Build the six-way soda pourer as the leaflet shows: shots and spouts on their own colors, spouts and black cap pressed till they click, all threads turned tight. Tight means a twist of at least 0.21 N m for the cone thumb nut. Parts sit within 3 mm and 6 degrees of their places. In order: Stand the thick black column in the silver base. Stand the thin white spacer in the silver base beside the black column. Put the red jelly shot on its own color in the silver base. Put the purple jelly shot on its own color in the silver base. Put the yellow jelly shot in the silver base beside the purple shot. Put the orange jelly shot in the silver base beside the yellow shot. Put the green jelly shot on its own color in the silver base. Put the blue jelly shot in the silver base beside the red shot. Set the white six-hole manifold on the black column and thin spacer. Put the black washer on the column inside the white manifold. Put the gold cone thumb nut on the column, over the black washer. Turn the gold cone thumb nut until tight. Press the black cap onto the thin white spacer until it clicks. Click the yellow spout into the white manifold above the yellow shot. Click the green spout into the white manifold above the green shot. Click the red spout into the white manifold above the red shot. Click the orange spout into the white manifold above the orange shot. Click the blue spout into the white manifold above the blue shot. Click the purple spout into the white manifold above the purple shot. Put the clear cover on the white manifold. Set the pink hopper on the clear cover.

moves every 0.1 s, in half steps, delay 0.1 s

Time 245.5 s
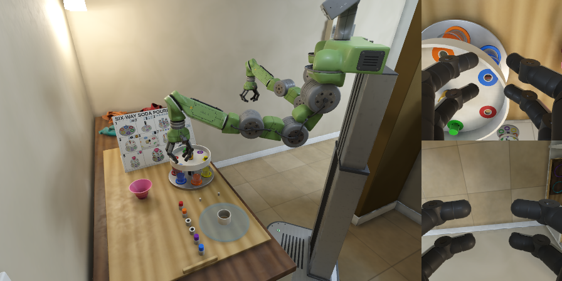C528 R569635654500600500405500468034t519475630i518525630m482524630r482475630e610594592 L465637464499600500408499461026t519521647i518479646m482479647r482522647e539595462

L503558417
L501576431
L502586439500500500500
L503582445
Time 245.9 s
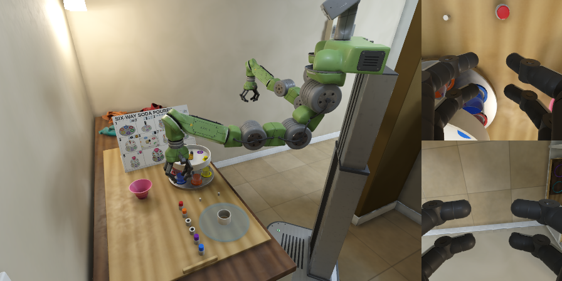C528 R569635654500600500405500468034t519475630i518525630m482524630r482475630e610594592 L465651447500600500408500461026t519521647i518479646m482479647r482522647e540603454

L503566457
L503546469
L503524481
hold
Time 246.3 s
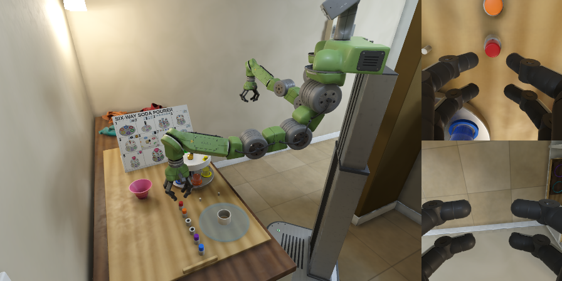C528 R569635654500600500405500468034t519475630i518525630m482524630r482475630e610594592 L465665438500600500408500461026t519521647i518479646m482479647r482522647e541611449

hold
L502498502
hold
hold
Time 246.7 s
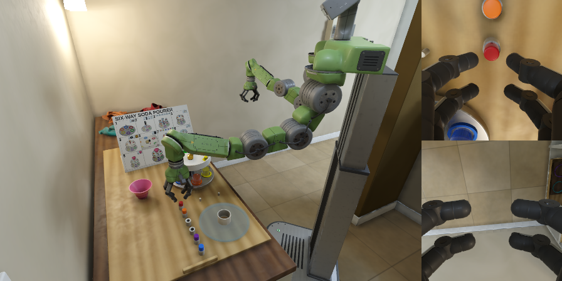C528 R569635654500600500405500468034t519475630i518525630m482524630r482475630e610594592 L465665438500600500408500461026t519521647i518479646m482479647r482522647e541612449

L502498502
hold
L502498502
hold
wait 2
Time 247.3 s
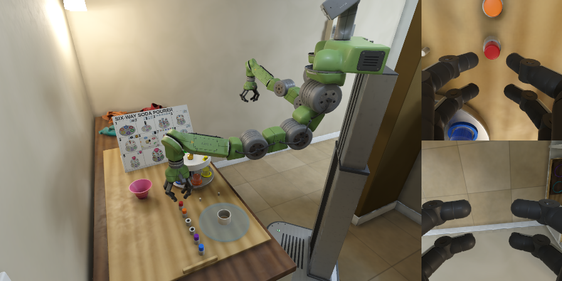C528 R569635654500600500405500468034t519475630i518525630m482524630r482475630e610594592 L465665438500600500408500461026t519521647i518479646m482479647r482522647e541612449

L504520497
L503538495t500497500i500502500m500503500r500497500
L504530497t500495500i500504500m500505500r500495500
L502508500500498500500t500495500i500504500m500505500r500495500
